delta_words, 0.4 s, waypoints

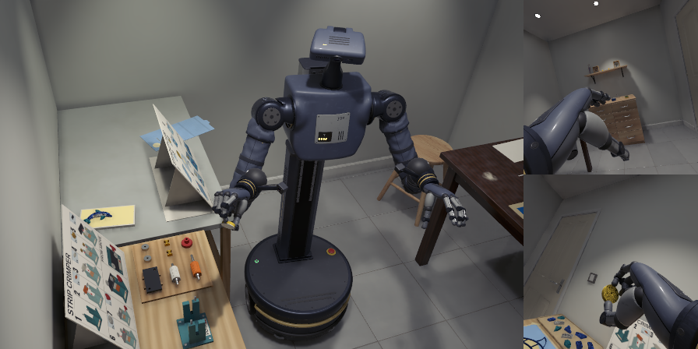R -48 883 899, -24 44 -87, -37 -87 -34, 19, tips 17 23 107, 17 69 108, 6 45 65, -10 42 58, -22 41 52. L 579 965 1028, -8 60 -80, -45 69 57, 96, tips 15 12 123, 21 -106 124, 4 -106 125, -13 -107 122, -28 -104 102. Base. Camera 1257, 3 62 79, 100 -5 0

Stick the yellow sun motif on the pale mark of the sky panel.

R up 1 away 1 tipaway 0 close 15t500502499i500496498m500500500r500499500l500500500 L up 1 away 1 tipaway 0 B391500496
